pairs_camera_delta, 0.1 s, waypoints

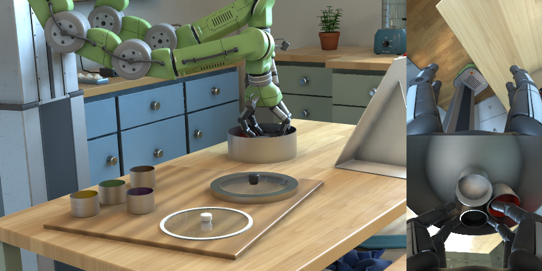R 173 -4 1796, 17 88 45, -89 -5 45, 60, tips 18 -38 139, 18 38 139, -18 32 148, -18 -34 148. L 175 -141 2038, 4 97 22, 27 20 -94, 126, tips 18 74 147, 18 -74 147, -18 -74 147, -18 74 147. Base. Camera 446, -5 -97 -22

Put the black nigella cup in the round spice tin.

R: position x=+0 y=+1 z=+1 rotation rx=+0.2 ry=+0.0 rz=+0.3 grip=+1 thumb thumb_x=+0 thumb_y=+0 thumb_z=+1 index index_x=+0 index_y=+0 index_z=+0 middle middle_x=+0 middle_y=-9 middle_z=-1 ring ring_x=+0 ring_y=+9 ring_z=-1 | L: position x=-1 y=+0 z=+0 rotation rx=+0.0 ry=+0.0 rz=-0.1 | base forward=+0 left=+0 turn_left=+0.0
